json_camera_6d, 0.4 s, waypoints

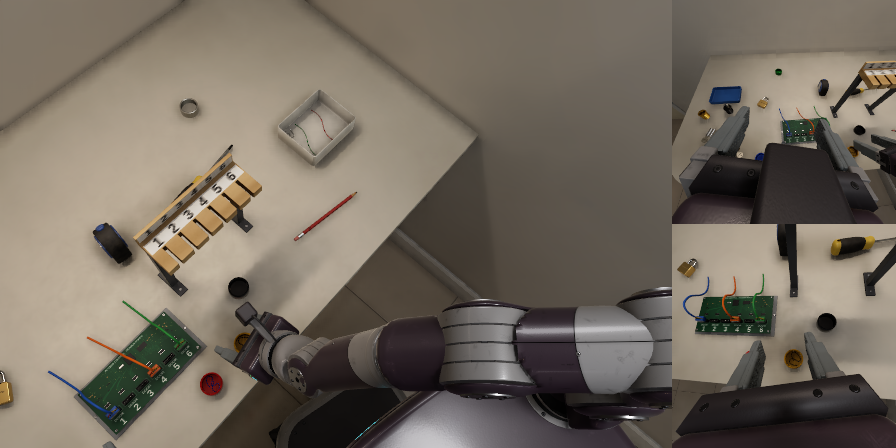R -170 188 888, -65 -3 76, 48 -79 38, 56. L -307 304 610, -64 -44 63, 76 -49 43, 94. Base. Camera 1025, 11 -36 -92
{"right": {"position": [-0.170, 0.188, 0.888], "rotation": [-0.592, -0.611, -0.526, 0.483, -0.791, 0.375], "gripper": 0.056}, "left": {"position": [-0.307, 0.304, 0.610], "rotation": [-0.126, -0.754, -0.645, 0.760, -0.491, 0.426], "gripper": 0.094}, "base": [0.000, 0.000, 0.000]}

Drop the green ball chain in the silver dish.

{"right": {"position": [-0.077, 0.066, 0.945], "rotation": [-0.444, -0.779, -0.442, 0.732, -0.600, 0.323], "gripper": 0.056}, "left": {"position": [-0.307, 0.304, 0.610], "rotation": [-0.128, -0.755, -0.643, 0.759, -0.491, 0.426], "gripper": 0.094}, "base": [0.000, 0.000, 0.000]}
